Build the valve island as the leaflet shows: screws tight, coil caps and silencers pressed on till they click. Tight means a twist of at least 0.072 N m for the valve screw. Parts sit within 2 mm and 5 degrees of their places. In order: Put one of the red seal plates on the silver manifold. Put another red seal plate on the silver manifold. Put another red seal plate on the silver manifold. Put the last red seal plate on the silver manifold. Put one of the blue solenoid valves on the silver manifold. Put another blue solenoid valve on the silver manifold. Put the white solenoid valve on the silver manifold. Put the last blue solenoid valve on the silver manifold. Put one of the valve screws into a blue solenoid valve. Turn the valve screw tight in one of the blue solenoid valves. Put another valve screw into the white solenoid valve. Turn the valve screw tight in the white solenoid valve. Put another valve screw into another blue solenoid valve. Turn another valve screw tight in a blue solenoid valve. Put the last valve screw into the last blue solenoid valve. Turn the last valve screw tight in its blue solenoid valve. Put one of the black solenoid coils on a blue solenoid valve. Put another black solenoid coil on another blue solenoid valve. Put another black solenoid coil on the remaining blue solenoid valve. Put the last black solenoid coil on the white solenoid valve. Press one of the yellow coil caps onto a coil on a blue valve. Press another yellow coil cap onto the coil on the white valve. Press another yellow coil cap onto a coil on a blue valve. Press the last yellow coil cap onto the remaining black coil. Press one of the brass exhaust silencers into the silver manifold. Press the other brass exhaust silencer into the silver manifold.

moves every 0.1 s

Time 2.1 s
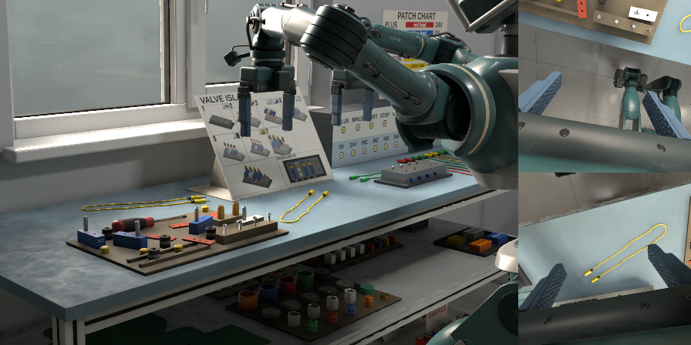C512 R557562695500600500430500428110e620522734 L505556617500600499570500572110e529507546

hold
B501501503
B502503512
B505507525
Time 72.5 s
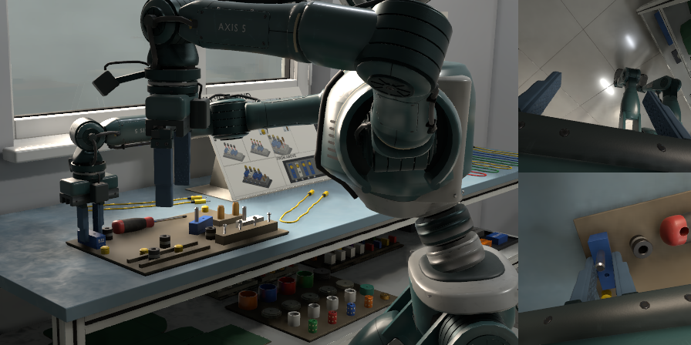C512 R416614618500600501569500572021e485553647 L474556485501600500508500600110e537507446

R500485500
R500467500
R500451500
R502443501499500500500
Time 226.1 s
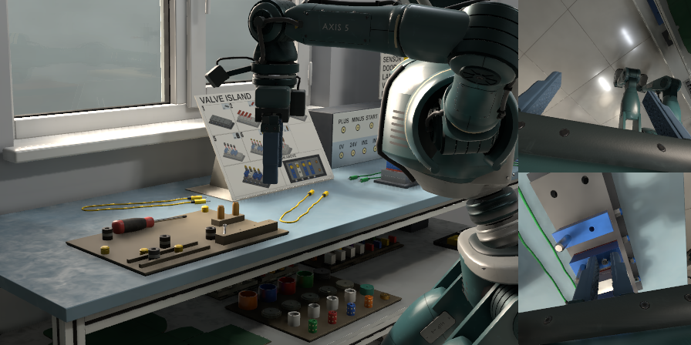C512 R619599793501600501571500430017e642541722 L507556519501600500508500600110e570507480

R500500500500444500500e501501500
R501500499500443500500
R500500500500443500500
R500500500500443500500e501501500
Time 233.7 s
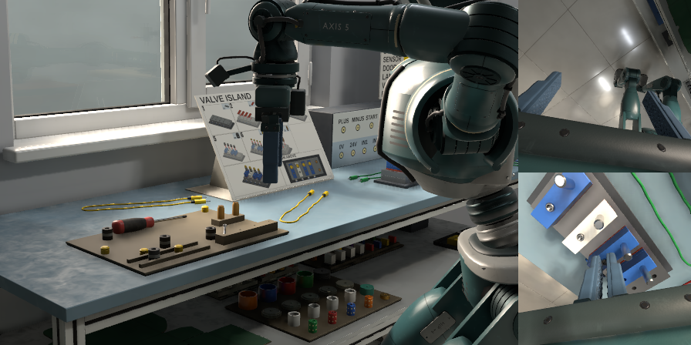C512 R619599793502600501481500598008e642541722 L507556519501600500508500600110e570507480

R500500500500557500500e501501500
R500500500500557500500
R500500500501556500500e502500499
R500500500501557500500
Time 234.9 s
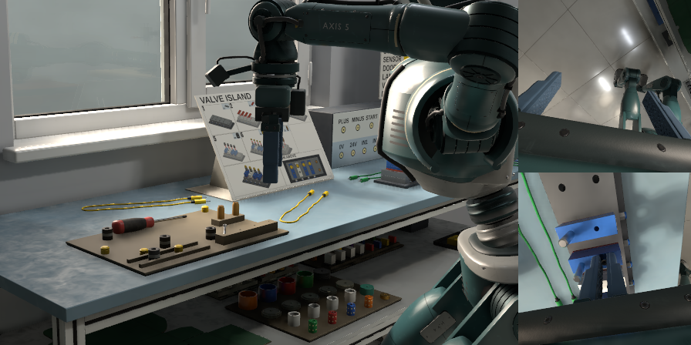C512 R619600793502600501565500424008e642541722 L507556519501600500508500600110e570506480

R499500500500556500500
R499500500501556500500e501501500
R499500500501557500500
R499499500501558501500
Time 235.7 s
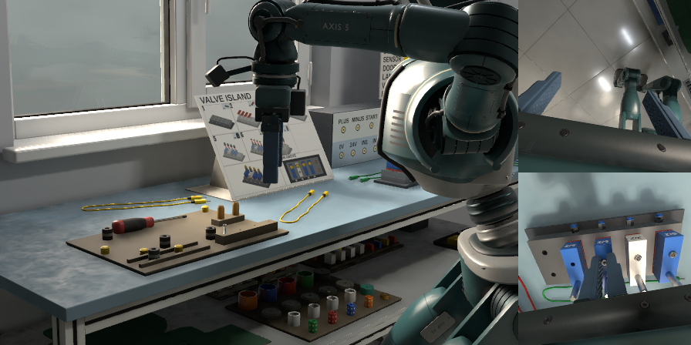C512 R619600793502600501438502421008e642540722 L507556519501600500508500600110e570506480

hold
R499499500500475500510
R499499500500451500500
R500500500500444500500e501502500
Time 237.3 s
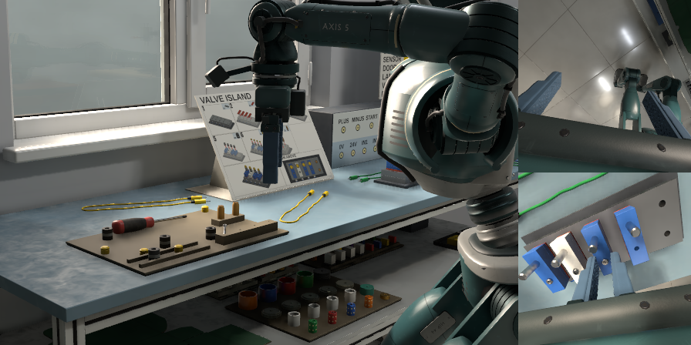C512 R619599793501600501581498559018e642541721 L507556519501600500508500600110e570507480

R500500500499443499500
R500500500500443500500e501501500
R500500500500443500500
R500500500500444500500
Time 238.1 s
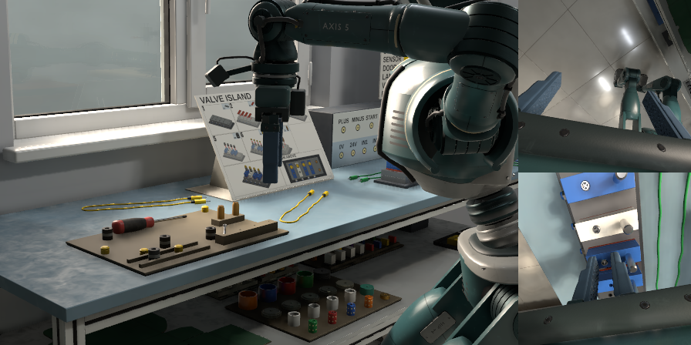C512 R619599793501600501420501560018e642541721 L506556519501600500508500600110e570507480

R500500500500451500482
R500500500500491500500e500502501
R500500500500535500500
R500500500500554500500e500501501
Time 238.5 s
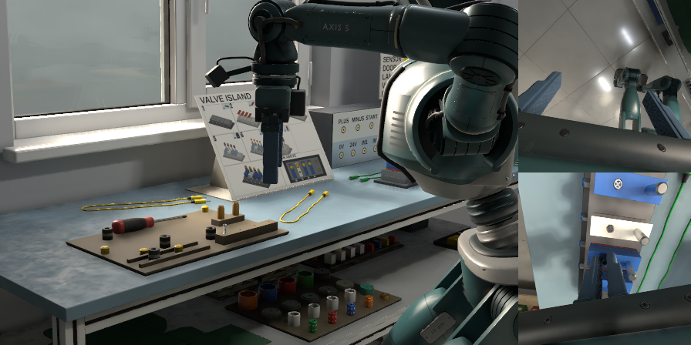C512 R619599793501600501412501548008e642541721 L507556519501600500508500600110e570507480

R500500500500557500500
R500500500500557500500e500500501
R500500500501557500500
R500500500501557500500e502500499
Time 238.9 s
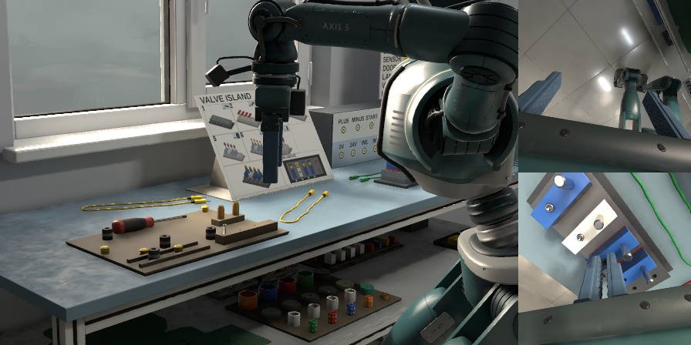C512 R619600793502600501481499598008e642541722 L507556519501600500508500600110e570507480

R500500500500556500500
R500500500500557500500e500500501
R500500500501557500500
R500500500501556500500e501500500
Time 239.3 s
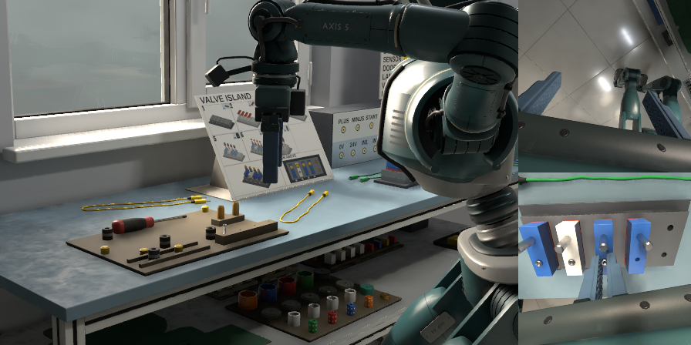C512 R619600793501600501563498578008e642540722 L507556519501600500508500600110e570506480

R500500499500556500500
R500500499500557500500e501501500
R500499499500556500500
R500499499500556500500e500500501
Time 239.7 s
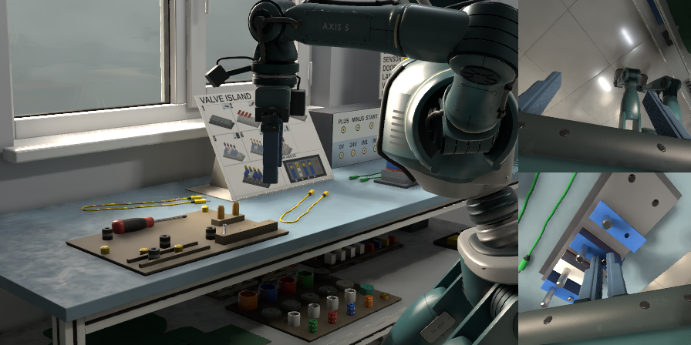C512 R619600793501600501599498513008e642541722 L507556519501600500508500600110e570507480

R499499499500557500500
R499499499501558500500e501500500
R499499499501557500500
R499499499500557501500e500501501
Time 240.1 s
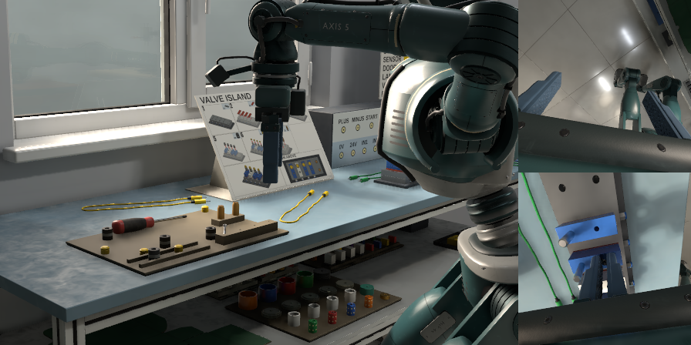C512 R619600793502600501566500425008e642540721 L507556519501600500508500600110e570506480

R499499499500556501500
R499499500500557501500e500501500
R499499500500557500500
R499499500500557500500e500500500
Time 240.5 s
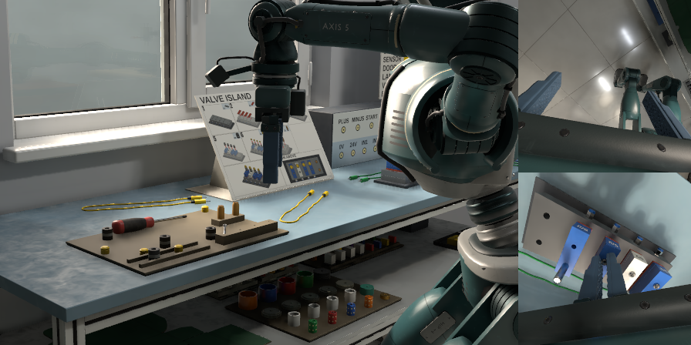C512 R619600793502600501485501401008e642540722 L507556519501600500508500600110e570507480

R499499500501553500500
R499499500501532500500
R499499500500510501500
R499499500500502501500
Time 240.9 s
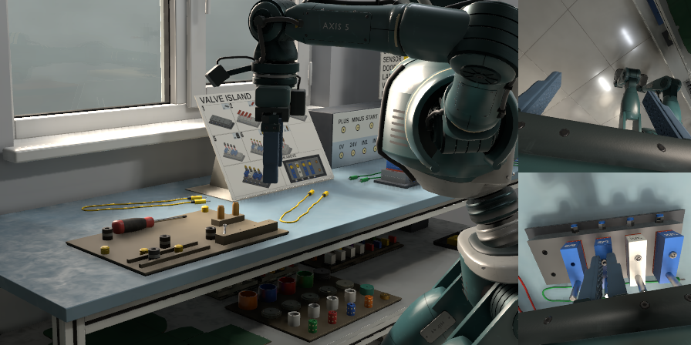C512 R619600793502600501439502421008e642540722 L507556519501600500508500600110e570506480

hold
hold
R499499500500475500510
R499499500500451500509e500502501
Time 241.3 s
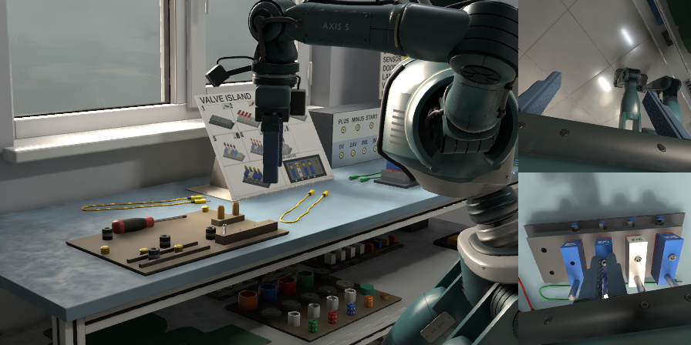C512 R619600793501600501442501418008e642540722 L507556519501600500508500600110e570506480

R500499500500443500500
R501500500500443500500
R501500500500443500500e501502500
R501500500500443499500
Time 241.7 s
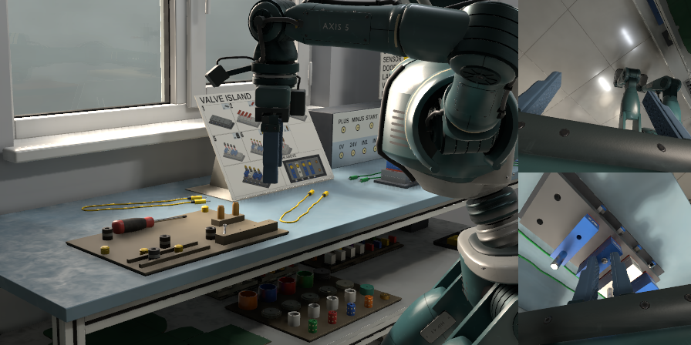C512 R619599793501600501535501406017e642540721 L507556519501600500508500600110e570506480

R500501500500444499500
R500501500499443500500e500502500
R500500500499443500500
R500500500500444500500
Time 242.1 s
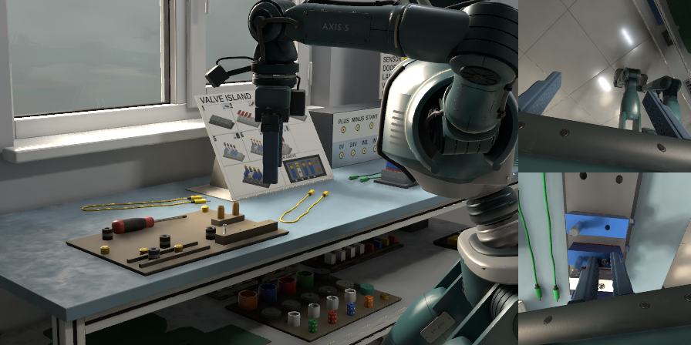C512 R619600793501600501594499467017e642541722 L507556519501600500508500600110e570507480

R500500500500443500500e501501500
R500500500500443500500
R500500500500443500500e501501500
R500500500499444500500
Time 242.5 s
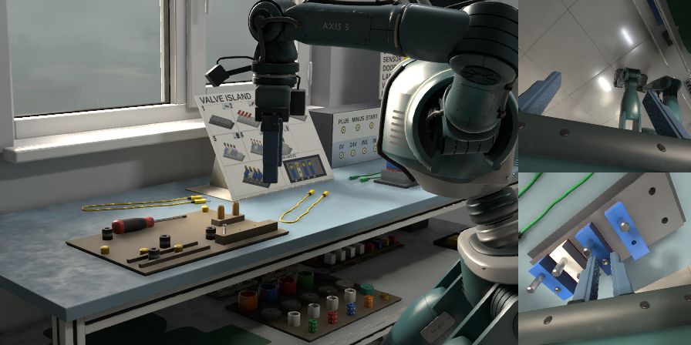C512 R619600793501600501586498551017e642541721 L506556519501600500508500600110e570506480

R500500500499444500500e500501500
R500500500500443500500
R500500500500442500500e502501499
R500500500500443500500
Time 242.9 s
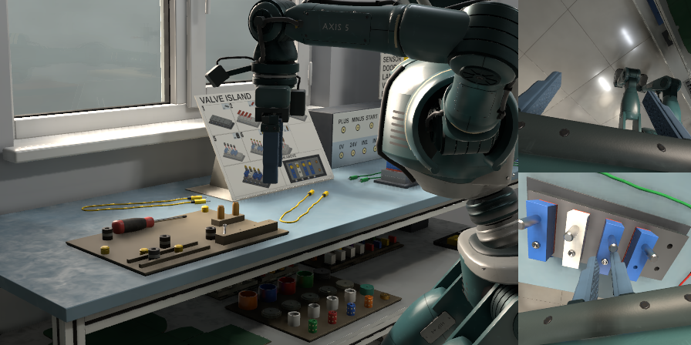C512 R619600793501600501516499599017e642541721 L507556519501600500508500600110e570507480

R500500500500444500500
R500500500500443500500e501501500
R500500500499443500500
R500500500499443500500e500501501
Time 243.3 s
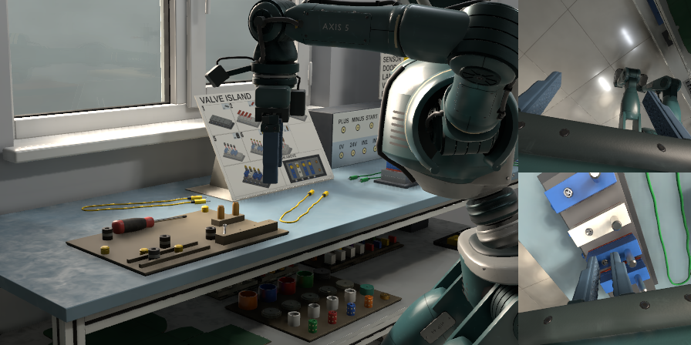C512 R619600793501600501435500576017e642541721 L507556519501600500508500600110e570507480

R500500500500444500500
R500500500500451500483
R500500500500491499500e500501501
R500500500500534500500
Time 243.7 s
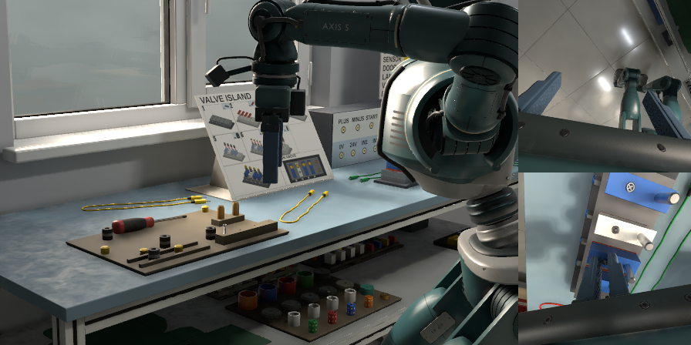C512 R619600793502600501405501530009e642541721 L507556519501600500508500600110e570507480

R500500500500554500500e500500501
R500500500500557500500
R500500500501557500500e501500500
R500500500501557500500
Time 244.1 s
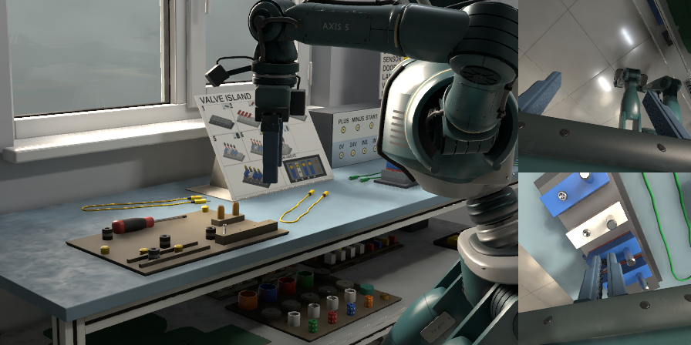C512 R619600793502600501460500592008e642541722 L506556519501600500508500600110e570507480

R500500500500556500500e500501501
R500499500500557500500
R500499500501557500500e502500499
R500499500501557500500
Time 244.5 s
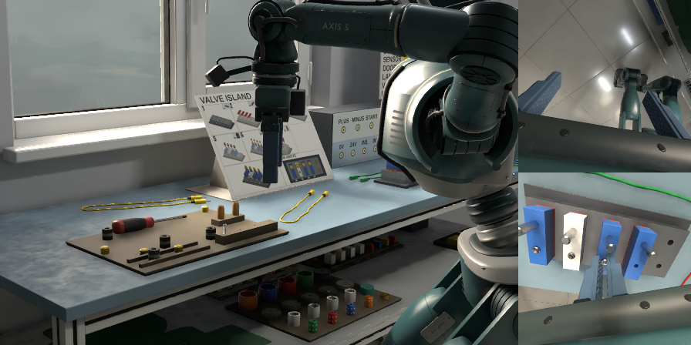C512 R619600793502600501544499590008e642541722 L507556519501600500508500600110e570506480

R500499500501557500500e501501500
R500499499500557500500
R500499499500557500500e501500500
R500499499500557500500
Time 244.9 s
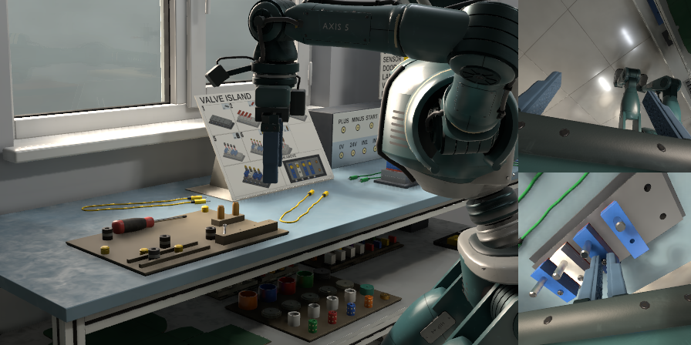C512 R619600793501600501597498524008e642541722 L507556519501600500508500600110e570506480

R500499499500557500500e501500500
R500499499500557500500
R500499499500557500500e501500500
R500499499501557500500
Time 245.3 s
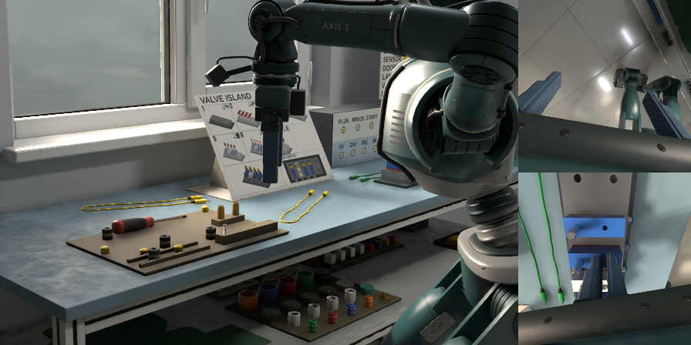C512 R619600793501600501581499441008e642541722 L507556519501600500508500600110e570506480

R499499499501557500500e501500500
R499499500500556500500
R499499500500557501500e500501501
R499499500500557500500
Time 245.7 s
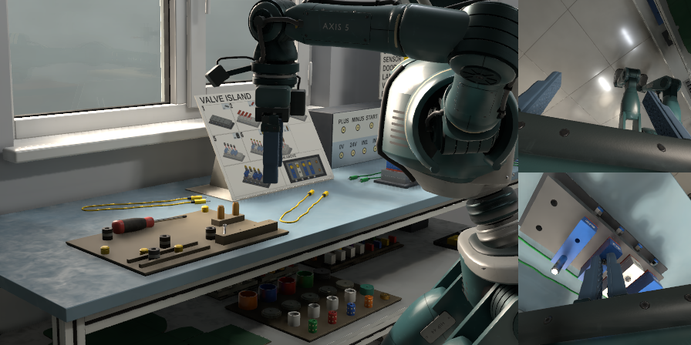C512 R619600793502600501506501400008e642541722 L507556519501600500508500600110e570506480

R499499500500557500500
R499499500501553500500e501501500
R500499500501532500500
hold
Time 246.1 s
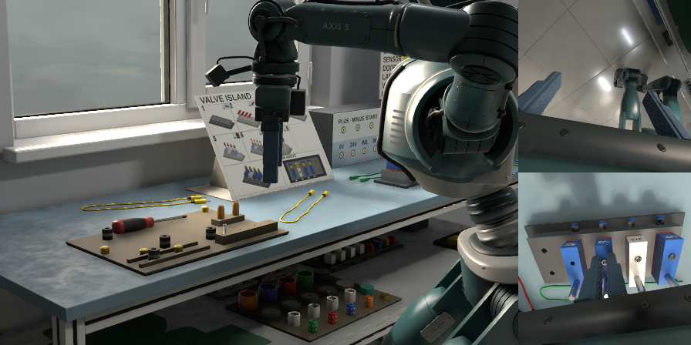C512 R619600793502600501439502420008e642541721 L507556519501600500508500600110e570506480

hold
R499499500500500500500
hold
R499499500500496500510
R499499500500475500509
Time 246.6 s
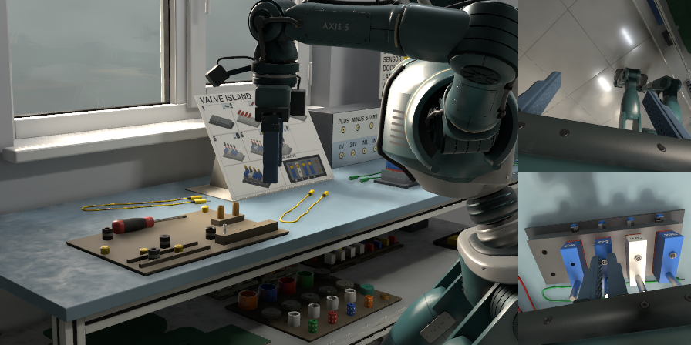C512 R619600793502600501439502421009e642541722 L507556519501600500508500600110e570506480

R500500500500454500500
R501500500499445500500e500502500
R501500500499442500500
R500500500500442500500
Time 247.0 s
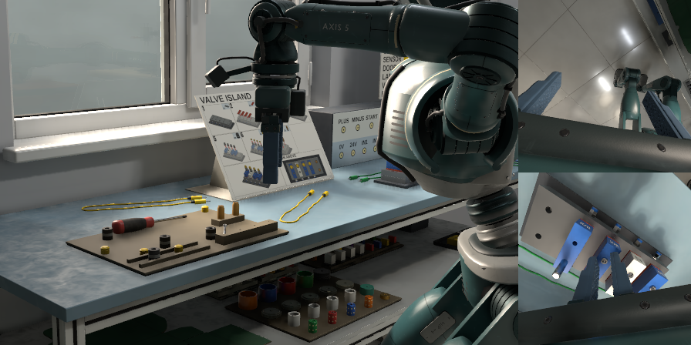C512 R619599793501600500504500400017e642541722 L507557519501600500508500600110e570507480

R500500500500443500500e501500499
R501500500500443500500
R500500500500442500500e501502501
R500500500500442500500
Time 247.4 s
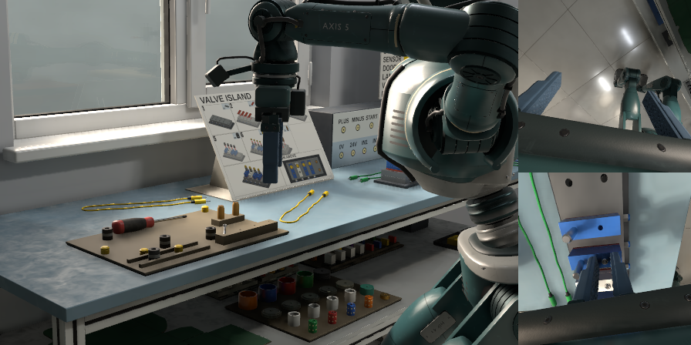C512 R619599793501600501586499449017e642541722 L507556519501600500508500600110e570506480

R500500500500442500500
R500500500500442500500e501501500
R500500500500442500500
R500500500500443500500e501501500
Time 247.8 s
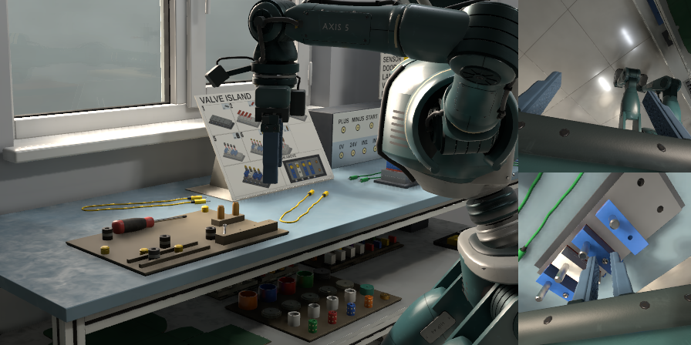C512 R619599793501600501597499524017e642541721 L507556519501600500508500600110e570507480

R500500500500442499500
R500500500500443500500e501501500
R500500500499443500500
R500500500499443500500e500501500
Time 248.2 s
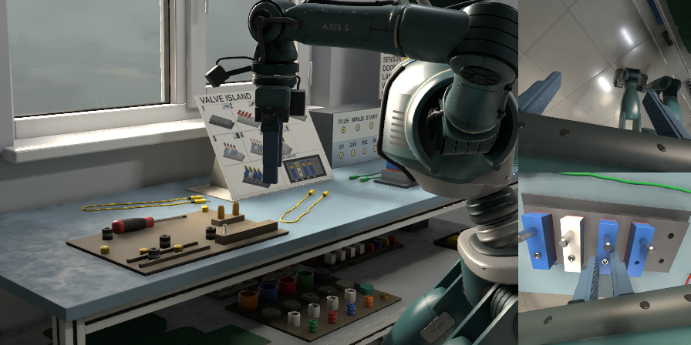C512 R619599793501600501533499595017e642541721 L507556519501600500508500600110e570507480

R500500500500442500500
R500500500500442500500e501501500
R500500500500442500500
R500500500500442500500e501500500
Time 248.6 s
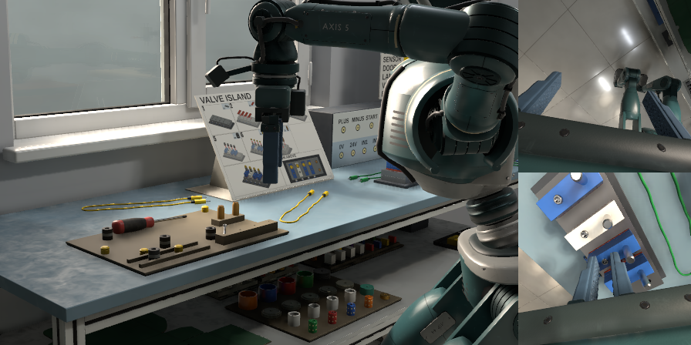C512 R619599793501600501447500585017e642541721 L507556519501600500508500600110e570507480

R500500500500450499483
R500500500500491500500e500501501
R500500500500534500500
R500500500500553500500e500501501
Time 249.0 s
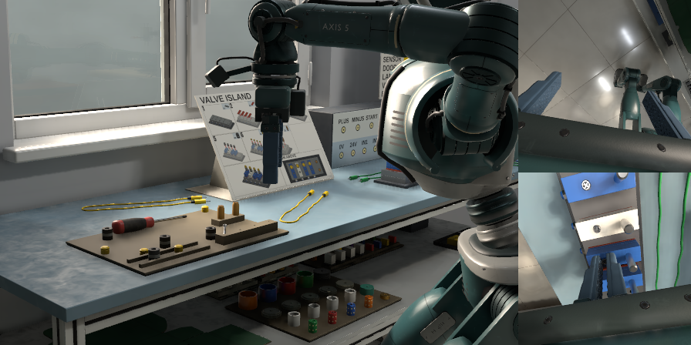C512 R619599793501600501434500575007e642541721 L507556519501600500508500600110e570507480

R500500500500556500500
R500500500500557500500e500500501
R500500500500556500500
R500500500501556500500e502500499
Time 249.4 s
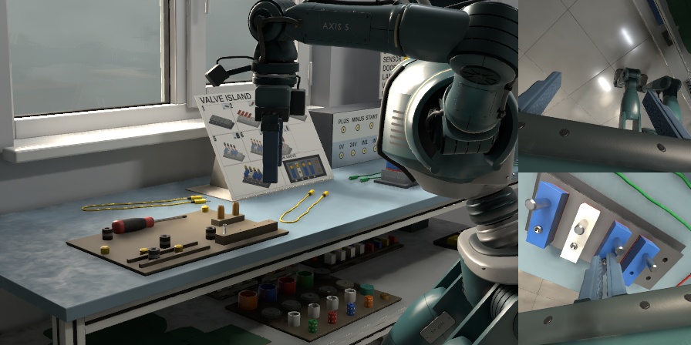C512 R619599793501600501514499599007e642541722 L506556519501600500508500600110e570506480

R500500500501556500500
R500500500500556500500e500501501
R500500500500556500500
R500500500501555500500e502500499
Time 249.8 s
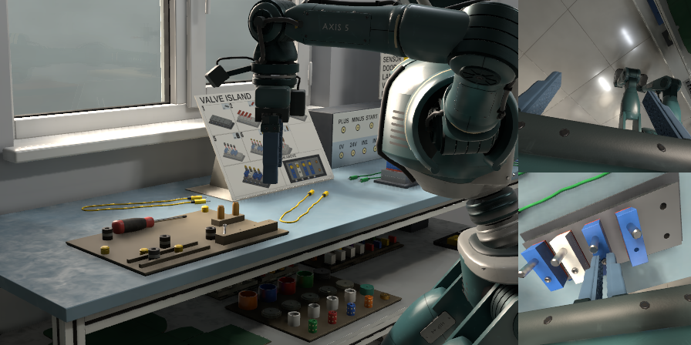C512 R619599793502600501584498554007e642541722 L507556519501600500508500600110e570507480

R500500500501556500500
R500500499500556500500e501500500
R500500499500554500500
R500500499500540500500
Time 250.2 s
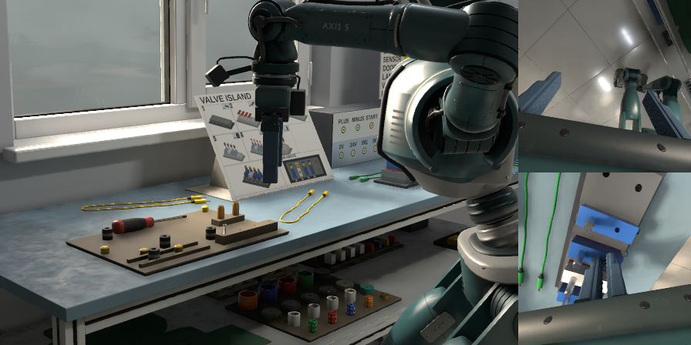C512 R619599793502600501596499473007e642540721 L507556519501600500508500600110e570506480

R500500500500526500500e500501500
R500500500500500500500
hold
hold
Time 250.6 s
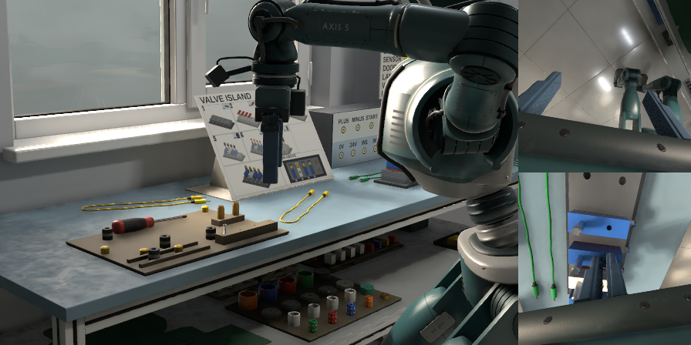C512 R619599793502600501592499461007e642540721 L507556519501600500508500600110e570506480

hold
hold
R500500500500502500500
R500500500500511500500
R500500500500521500500
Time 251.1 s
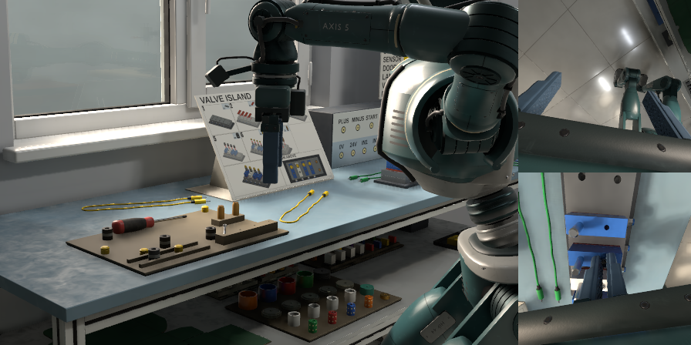C512 R619599793502600501587499451007e642540721 L507556519501600500508500600110e570506480

R500500500500525500500
R500500500500524500500
R500500500500515500500
hold
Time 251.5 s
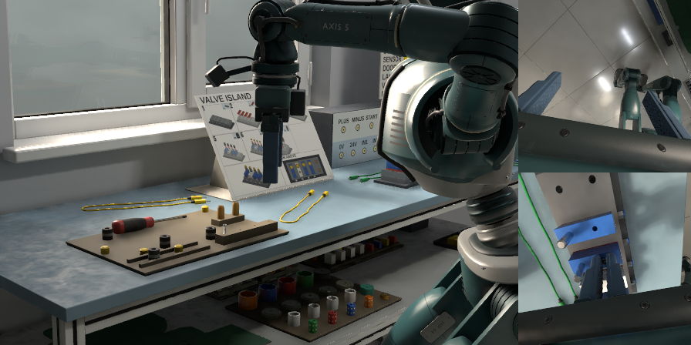C512 R619599793501600501570500429007e642540722 L507556519501600500508500600110e570506480

hold
R500500500500500500512
hold
hold
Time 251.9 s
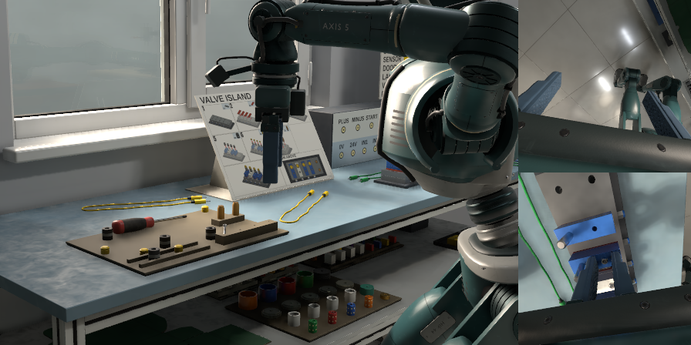C512 R619599793501600501570500428019e642540721 L507556519501600500508500600110e570506480

hold
R500497500
R499485500500498500500
R496472496500496500500e503490496
R482470481500492500500e510491490
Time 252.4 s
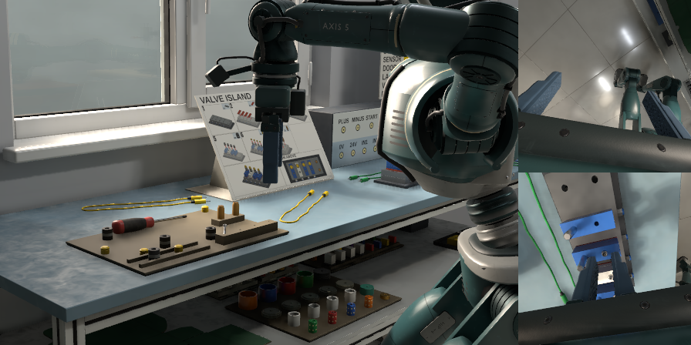C512 R618593793501600501572500431019e643537721 L507556519501600500508500600110e570507480

R466476466500487500500e514491486
R457485457499484500500e512496488
R454494453499484500500
R453498453499484501500
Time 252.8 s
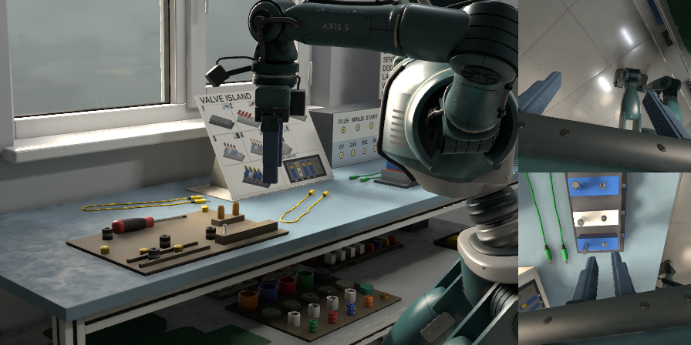C512 R601586775502600502585499448019e648535716 L506556519501600500508500600110e570506480

R452500452499483501500
R453500453499484500500e497502504
R452500452499484500500e491505510
R452500453499484501500
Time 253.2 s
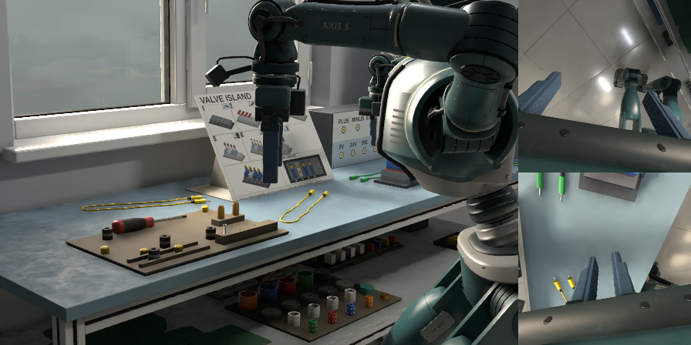C512 R581585753501600502596499471019e647535717 L507556519501600500508500600110e570506480

R452500453499484501500
R451500452499483501500
R452500452499483500500e467503526
R453500451499484500500e459506528
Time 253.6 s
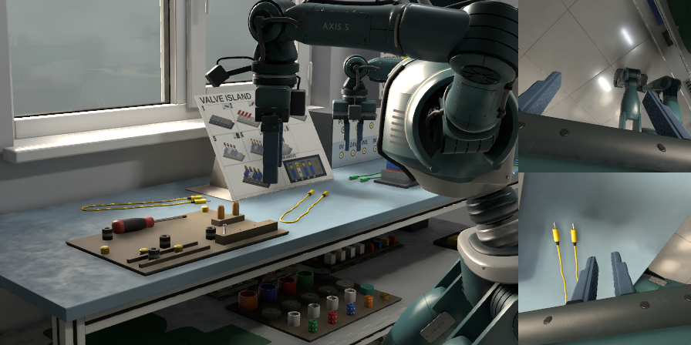C512 R563586735501600501600499493019e635535727 L507556519501600500508500600110e570506480

R454500451499484500500e451507528
R455500451499484501500
R456500449499484501500
R458500448499484500500
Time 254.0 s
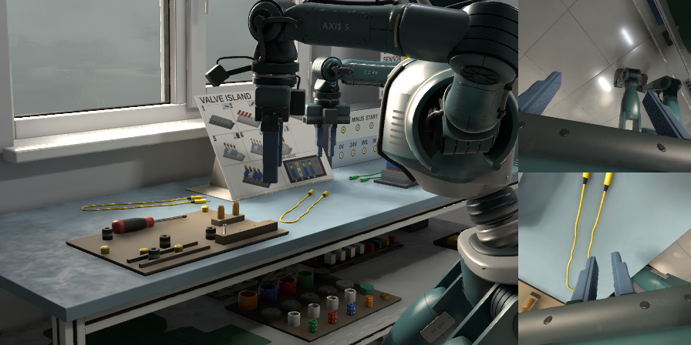C512 R541586710500600501598500520019e610538738 L507556519501600500508500600110e570506480

R459500447499484500500
R460500447500484501500
R461500446500484501500e423509493
R463500446499484500500e427506485
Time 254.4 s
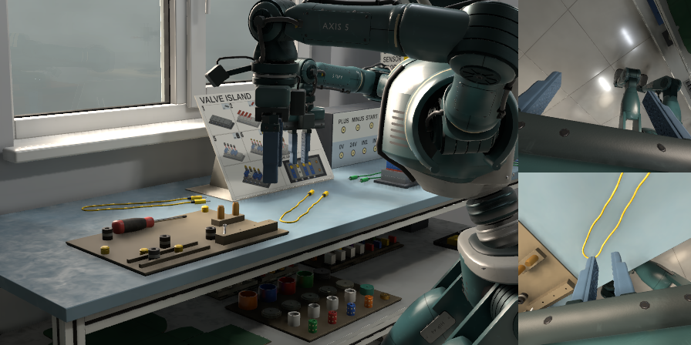C512 R524586686500600500590500544019e576542738 L507556519501600500508500600110e570506480

R463500444500484500500e427505476
R463500444500484501500e431504468
R464500444499484501500
R464500445499484501500
